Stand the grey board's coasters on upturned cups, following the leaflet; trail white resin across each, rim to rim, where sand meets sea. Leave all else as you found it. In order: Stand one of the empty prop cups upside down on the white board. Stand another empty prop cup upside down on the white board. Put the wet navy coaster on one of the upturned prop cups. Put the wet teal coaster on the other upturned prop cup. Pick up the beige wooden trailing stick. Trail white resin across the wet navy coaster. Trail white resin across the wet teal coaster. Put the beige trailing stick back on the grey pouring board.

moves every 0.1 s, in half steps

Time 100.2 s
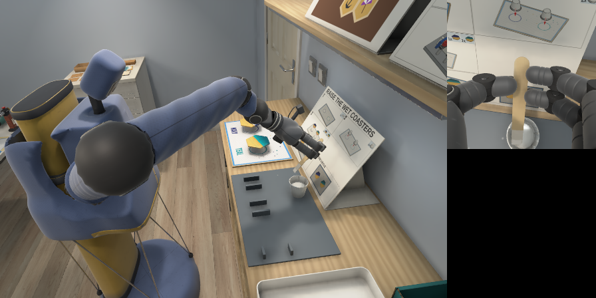C533 R563639455576563514518500402009t500483659i515514660m485515660e447566348

R500520490e501520484
R497510504e504510493
Re503508495
hold
hold
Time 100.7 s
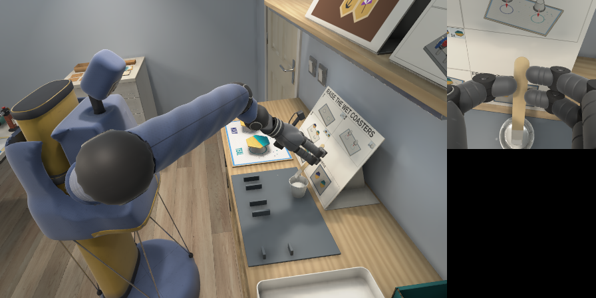C533 R563643451577562514518500402009t500483659i515514660m485515660e448568347

R498510502500500498500
R498524502
R500542502e514520493
R500554502e518524493
R497546504
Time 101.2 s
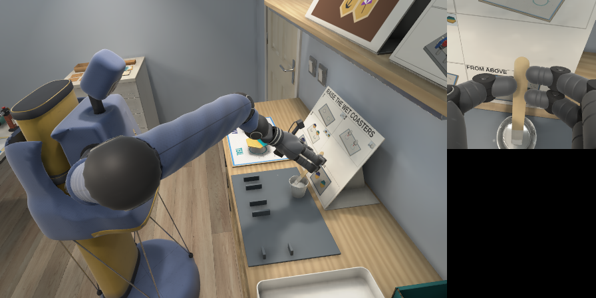C533 R564652451578562514518500402009t500483659i515514660m485515660e451571346

R496530501
R498512502
R498500502
R497486504
R497476504
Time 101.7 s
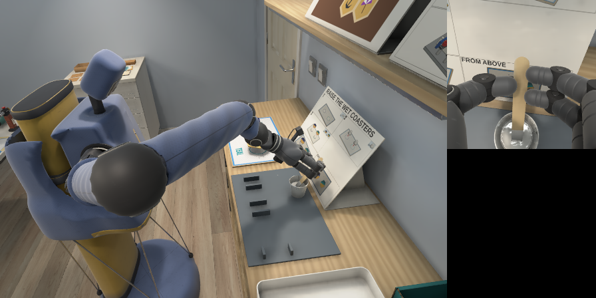C533 R563656451578562514518500402009t500483659i515514660m485515660e452573346

R500474502
R500476502
R498478502
R498478502
R497478504e490494498
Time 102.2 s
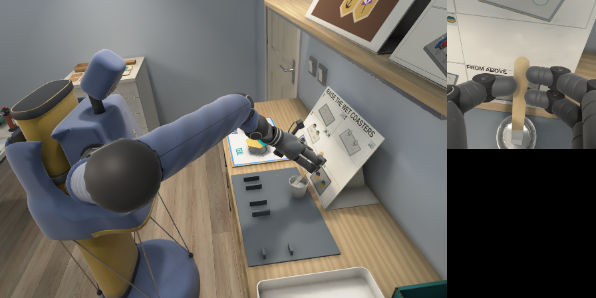C533 R563650451578562514518500402009t500483659i515514660m485515660e450571346

R497480504
R497478504
R497476504
R495472513500500502500
R492470531499498504500
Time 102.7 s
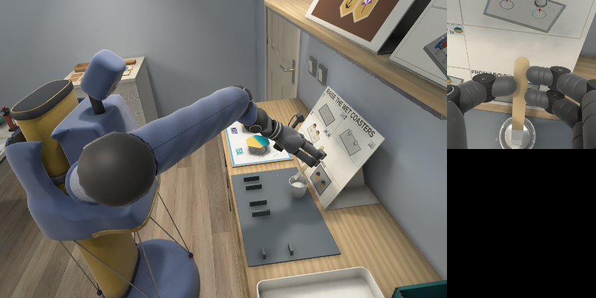C533 R563644452577562514518500402009t500483659i515514660m485515660e448568347

R485482560496496507500e518468542
R476498587496494511500e533460566
R473506603496494511500e539462576
R472506605495494513500e541466578
R470506604495492513500e541470580
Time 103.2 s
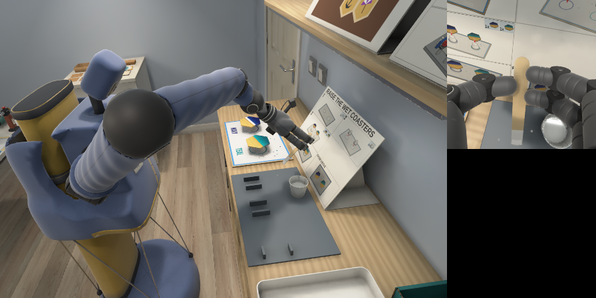C533 R557644475570570515523499403009t500483659i515514660m485515660e457557366

R470506604497492514500e539474580
R470508606497492514500e538478581
R472508606497492514500e536482583
R472506605497492514500e534486581
R471506602497492514500e532490580
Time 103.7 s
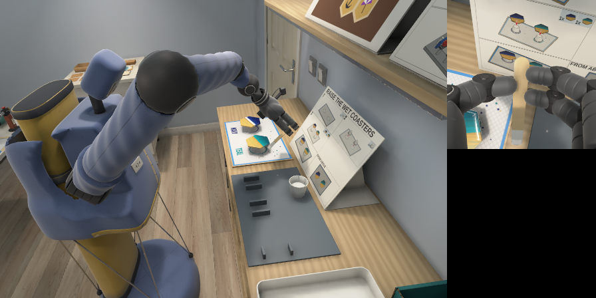C533 R550647504559579517529499404009t500483659i515514660m485515660e467549391

R473506603498492512500e532494580
R473508603498492512500e530498580
R473514590498494510500e528502571
R477518573498496508500e525506556
R484518548e519508535
